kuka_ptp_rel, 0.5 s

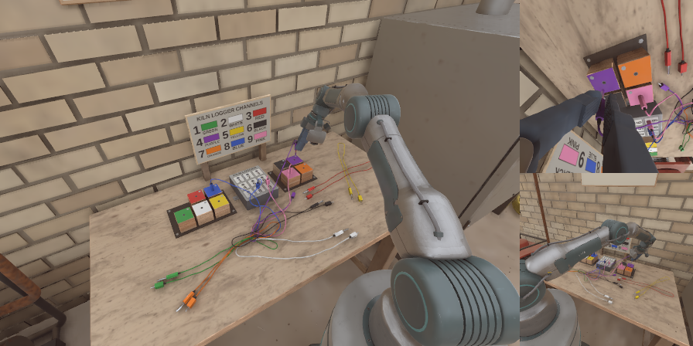R joints 30 69 43 24 69 -89, 737 -305 137, 20 32 -92, -76 64 6, 10. Torso joints 283. Base. Camera 45 324 760, 66 -40 -64, -54 -84 -3

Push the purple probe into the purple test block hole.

PTP_REL {A1 -0.14, A2 0.56, A3 -0.04, A4 0.09, A5 -0.53, A6 -0.10}
GRIP(0.0)
